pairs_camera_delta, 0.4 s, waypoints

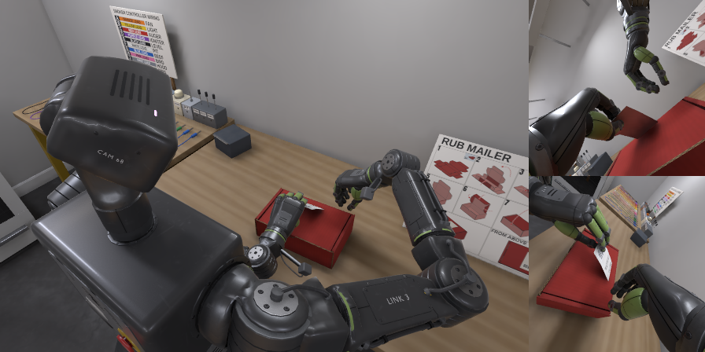R 231 80 912, 4 73 68, -72 -45 53, 11, tips 15 34 124, 21 60 125, 4 60 125, -13 60 121, -28 62 109. L 104 82 916, 33 -17 93, -31 91 27, 0, tips 16 -43 123, 21 -53 125, 5 -52 125, -12 -46 121, -28 -51 110. Base. Camera 797, -6 -77 -64

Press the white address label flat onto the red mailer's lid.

R: position x=-57 y=-12 z=+33 grip=-1 thumb thumb_x=+0 thumb_y=+0 thumb_z=+0 index index_x=+0 index_y=+0 index_z=+1 middle middle_x=+0 middle_y=+0 middle_z=+1 ring ring_x=+0 ring_y=+0 ring_z=+0 little little_x=+0 little_y=+0 little_z=+0 | L: position x=-7 y=+27 z=+6 rotation rx=+0.0 ry=+0.0 rz=+0.1 thumb thumb_x=+0 thumb_y=-17 thumb_z=-8 index index_x=-1 index_y=+13 index_z=-6 middle middle_x=+0 middle_y=+9 middle_z=-5 ring ring_x=+0 ring_y=+0 ring_z=+0 little little_x=+0 little_y=+0 little_z=+0 | base forward=+0 left=+0 turn_left=+0.0
